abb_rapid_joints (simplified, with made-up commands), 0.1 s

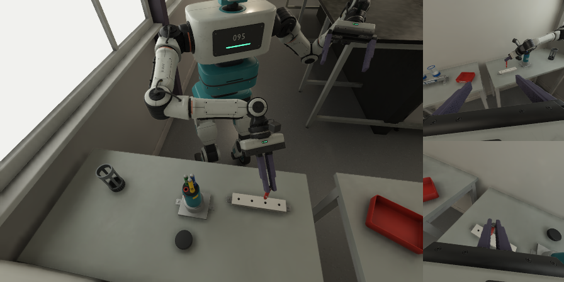R joints 78 22 -89 95 -148 79 82, 633 -66 912, 73 -4 -68, -6 -100 0, 12. L joints -13 47 65 134 -72 89 -14, 353 332 1113, 70 -57 -42, -62 -78 2, 128. Torso joints 337. Base. Camera 842 -303 1487, -61 15 -78, 29 96 -4
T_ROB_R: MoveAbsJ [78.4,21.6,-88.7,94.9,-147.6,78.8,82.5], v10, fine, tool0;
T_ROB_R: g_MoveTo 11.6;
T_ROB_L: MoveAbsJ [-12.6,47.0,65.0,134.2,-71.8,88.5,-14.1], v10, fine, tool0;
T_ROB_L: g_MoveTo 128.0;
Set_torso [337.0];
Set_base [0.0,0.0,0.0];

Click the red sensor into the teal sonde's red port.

T_ROB_R: MoveAbsJ [81.3,29.3,-86.2,102.2,-143.3,78.9,77.9], v400, fine, tool0;
T_ROB_R: g_MoveTo 0.0;
Set_base [0.0,-0.1,0.0];
